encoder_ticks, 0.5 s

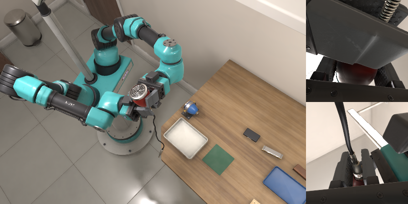R joints 4 8 105 159 42 -2, 649 -273 597, 94 8 34, -7 100 -2, 18. L joints -34 52 32 87 65 -94, 629 -277 662, -15 -93 33, 97 -8 22, 60. Camera 952 -580 1396, -33 36 -87, 89 42 -16
2088,2134,3243,3852,2531,2031,18,1660,2644,2411,3037,2785,983,60

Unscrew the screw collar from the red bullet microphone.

2106,2136,3191,3657,2508,2214,33,1660,2645,2410,3038,2785,982,50
